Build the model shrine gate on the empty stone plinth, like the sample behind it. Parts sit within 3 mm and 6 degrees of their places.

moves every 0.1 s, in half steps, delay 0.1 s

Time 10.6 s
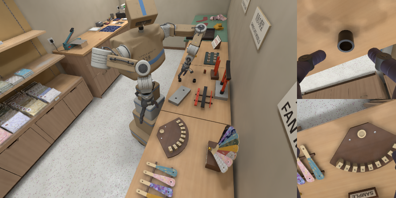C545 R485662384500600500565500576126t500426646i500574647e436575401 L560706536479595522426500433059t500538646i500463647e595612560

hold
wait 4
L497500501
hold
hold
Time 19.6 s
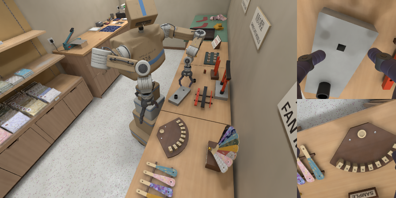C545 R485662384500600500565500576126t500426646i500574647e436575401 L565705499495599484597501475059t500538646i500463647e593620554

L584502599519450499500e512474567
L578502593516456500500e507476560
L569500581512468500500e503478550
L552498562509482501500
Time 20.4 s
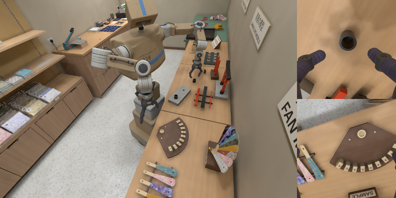C545 R485662384500600500565500576126t500426646i500574647e436575401 L592706531499600500598501521059t500538646i500463647e596612578

hold
hold
hold
L497498501
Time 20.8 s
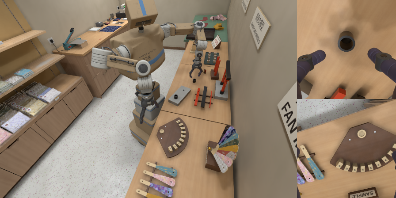C545 R485662384500600500565500576126t500426646i500574647e436575401 L592706531500600500598500521059t500538646i500463647e596612578

hold
L497498501
L497498501
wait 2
L499502502t500495500i500505500
L499508502
L498516503t500495500i500505500
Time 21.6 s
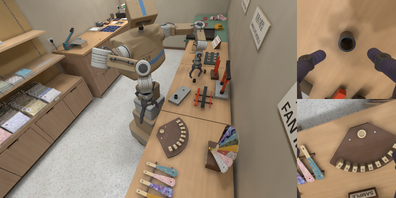C545 R485662384500600500565500576126t500426646i500574647e436575401 L592707531500600500598500521056t500536646i500464647e596612578

L498520503t500499500i500502500
L500524504t500495499i500508498
L498526503t500499500i500501500
L499524502t500493499i500509498
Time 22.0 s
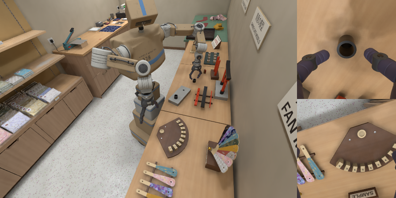C545 R485662384500600500565500576126t500426646i500574647e436575401 L592711531500600500598500521048t500533646i500468646e596615577

L499522502t500500501i500499501
L497516501
L497512501
L499508502
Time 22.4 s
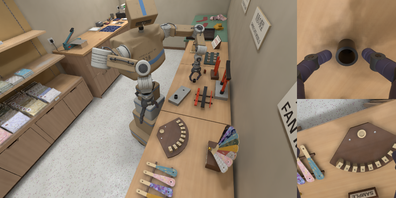C545 R485662384500600500565500576126t500426646i500574647e436575401 L592716531500600500598500521042t500530646i500472646e595618576

L499506502i500499500
hold
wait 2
Lt500494500i500505500
hold
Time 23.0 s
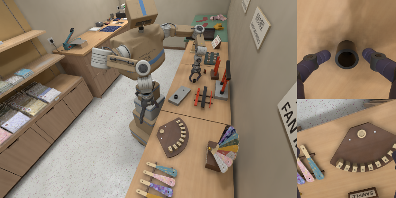C545 R485662384500600500565500576126t500426646i500574647e436575401 L592718531500600500598500521044t500531646i500470647e595619576

Lt500494500i500505500
Lt500494500i500505500
Lt500494500i500505500
Lt500494500i500505500
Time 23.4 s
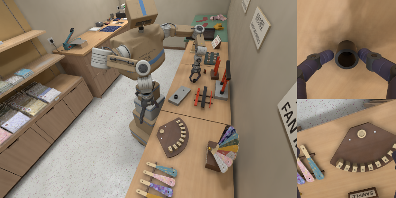C545 R485662384500600500565500576126t500426646i500574647e436575401 L592718531500600500598500521034t500524646i500474647e595619576

Lt500499500i500501500
Lt500494497i500509497
Lt500488495i500518493
Lt500484493i500524490
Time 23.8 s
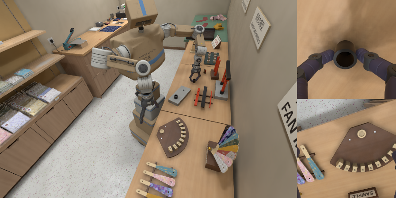C545 R485662384500600500565500576126t500426646i500574647e436575401 L592718531500600500598500521027t500521647i500477647e595619576

L498488499t500485494i500523491
L497470498i500522492
L483456486
L465452464500496500500
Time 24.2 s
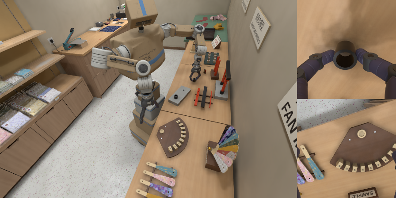C545 R485662384500600500565500576126t500426646i500574647e436575401 L592716531500600500598500521024t500519645i500478646e595617576

L446458441500492500500
L427468421500490500500e495490405
L418478409500490500500e486480384
L417488408500490500500e475486382
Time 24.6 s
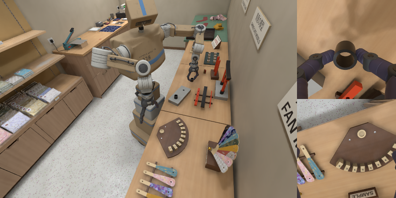C545 R485661384500600500565500576126t500426646i500574647e436575401 L583708521500600500597500525024t500519645i500478646e595614564

L422494416499490502500e465496388
L431496428499490502500e463492407
L449500445499492502500e466494427
L464504463
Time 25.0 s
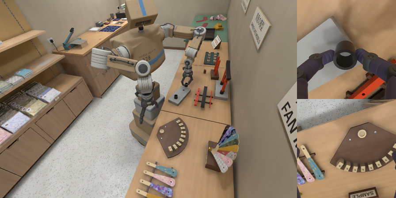C545 R485662384500600500565500576126t500426646i500574647e436575401 L566706502500600500595500532024t500519645i500478646e589612540

L478506478
L487510490
L493512496
L497512501
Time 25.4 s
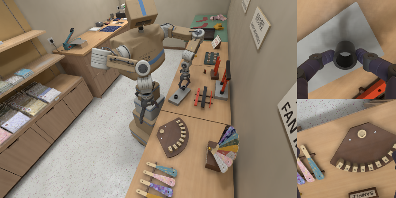C545 R485662384500600500565500576126t500426646i500574647e436575401 L559707494500600500594500535024t500519645i500478646e584613533

L499508502
hold
hold
L500498504
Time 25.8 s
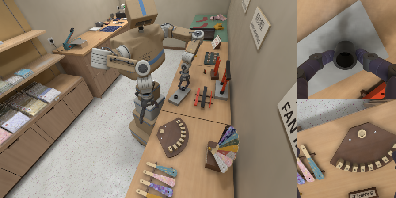C545 R485662384500600500565500576126t500426646i500574647e436575401 L558710493500600500594500535024t500519645i500478646e584614532

hold
hold
L501498505497500501500
L503498506
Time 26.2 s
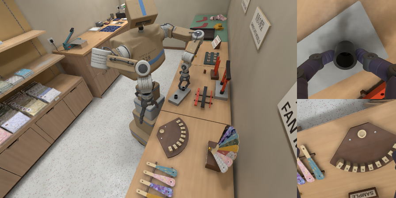C545 R485662384500600500565500576126t500426646i500574647e436575401 L558710493500600500594501535024t500519645i500478646e584615533

hold
hold
L499498502
hold
Lt500493498i500512497
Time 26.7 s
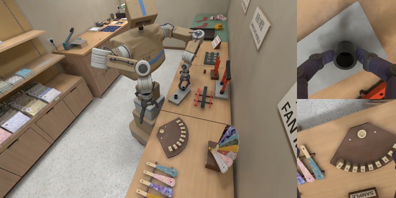C545 R485662384500600500565500576126t500426646i500574647e436575401 L559710494499600499594501535024t500519645i500478646e585615534

Lt500501500i500501500
Lt500502500i500498500
Lt500504500i500496500
Lt500512500i500489500
Lt500513500i500489500
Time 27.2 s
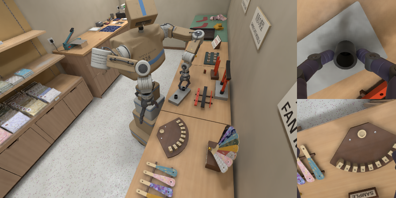C545 R485662384500600500565500576126t500426646i500574647e436575401 L559710494499600499594501535031t500523646i500475646e585615534

Lt500509500i500493500
hold
hold
hold
L500486504
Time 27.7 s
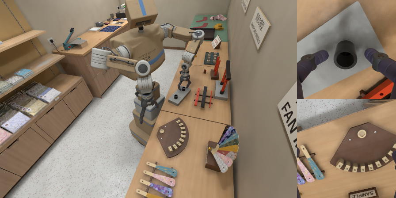C545 R485662384500600500565500576126t500426646i500574647e436575401 L559710494499600499594501535050t500534646i500467646e585615534

L500466504
L510442510500498500500
L526420522500496500500e517434531
L548412541498494499500e524416555
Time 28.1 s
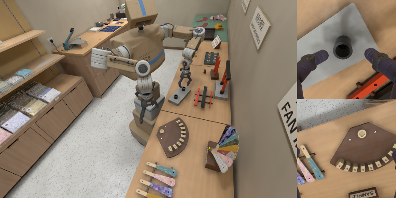C545 R485662384500600500565500576126t500426646i500574647e436575401 L560703494500600499594501535050t500534646i500467646e586610535

L570416559498490499500e530426584
L585428569498486499500e527438601
L592440573497486498500e518448605
L596448578497484498500e512466608
